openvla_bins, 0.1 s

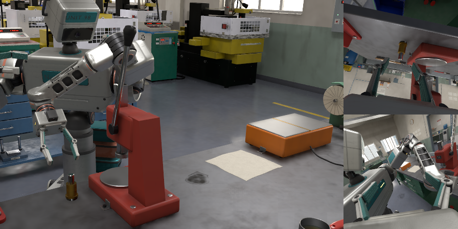R -562 -194 1503, 98 8 18, 12 46 -88, 144. L -358 138 1302, 44 76 -49, 83 -13 54, 76. Camera 1493, 3 -96 -28

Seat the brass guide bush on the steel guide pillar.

128 128 128 128 128 128 255 127 124 128 128 128 128 135
